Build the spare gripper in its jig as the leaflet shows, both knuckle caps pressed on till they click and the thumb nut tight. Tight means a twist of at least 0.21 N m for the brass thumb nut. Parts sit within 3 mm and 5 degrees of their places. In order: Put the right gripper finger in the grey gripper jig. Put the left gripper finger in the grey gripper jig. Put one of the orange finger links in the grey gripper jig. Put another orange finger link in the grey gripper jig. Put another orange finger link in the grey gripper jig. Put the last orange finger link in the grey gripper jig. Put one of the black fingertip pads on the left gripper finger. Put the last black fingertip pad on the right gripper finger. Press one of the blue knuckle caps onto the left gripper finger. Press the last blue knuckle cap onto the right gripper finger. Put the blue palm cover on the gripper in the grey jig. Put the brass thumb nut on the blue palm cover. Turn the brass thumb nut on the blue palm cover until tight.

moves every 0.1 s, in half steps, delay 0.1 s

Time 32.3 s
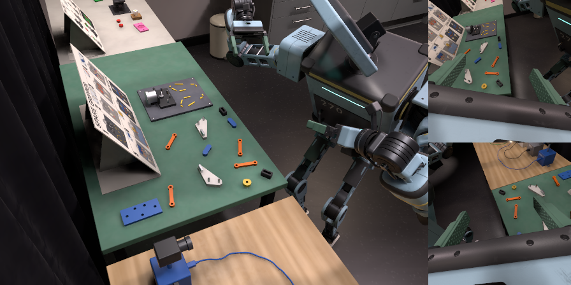C544 R538657525514544412402491480110e534702606 L579652424457539581587541526110e654688383

hold
B501502496
B504506486
B509512471
B514518458
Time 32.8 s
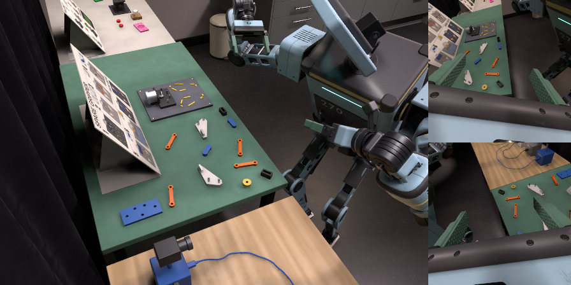C544 R538657526512544411402491483110e536702607 L577652424459539582588542524110e652688381

B517522447
B520526438
B522528430
B524529427
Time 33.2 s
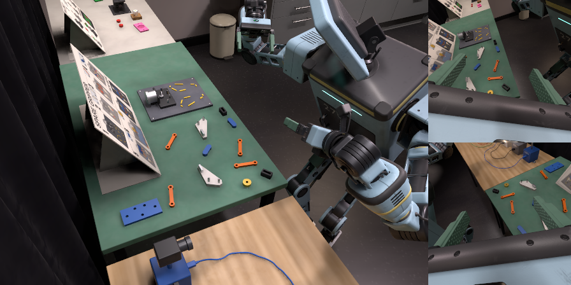C544 R543657532497544410400491500110e552702611 L563652424474539588591541509110e632688371

B524530427
B523529429
B521526435
B519523443
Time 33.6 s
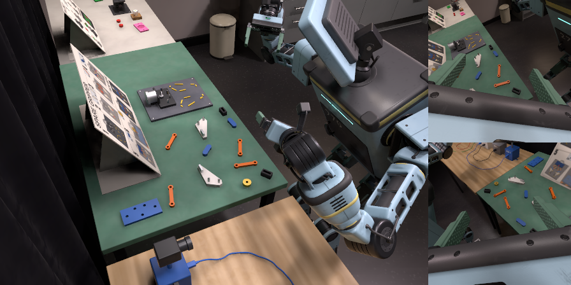C544 R549657537477544413403491521110e576702613 L545652428494539592590541489110e601688361

B515519454
B510514465
B506508479
hold
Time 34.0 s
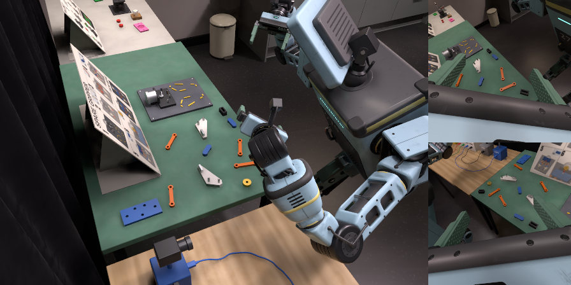C544 R553657540466545417406491534110e591702612 L535652432506539592588541477110e580688359

hold
hold
hold
hold
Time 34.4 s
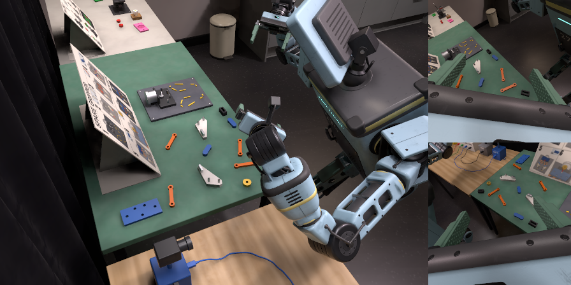C544 R553657541466544417406491534110e592702612 L535652433506539592588541477110e578688359

hold
hold
R467510493504516498460
R429522486504534495460
R399532482508548493460
